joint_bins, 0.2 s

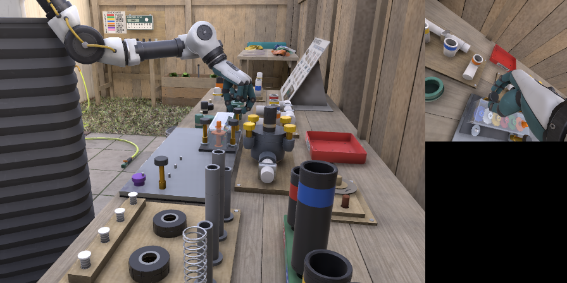R joints 24 3 70 -22 -66 44, 563 -324 95, 0 0 -100, 76 -65 0, 26, tips 15 27 125, 24 67 126, 7 68 125, -10 41 66, -22 39 59. Torso joints 450. Base. Camera 127 -1180 326, 36 87 -33, 92 -39 0

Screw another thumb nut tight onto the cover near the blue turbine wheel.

128 128 128 128 128 128 17 128 131 128 128 125 128 128 126 128 128 128 128 128 128 128 128 128 128 128
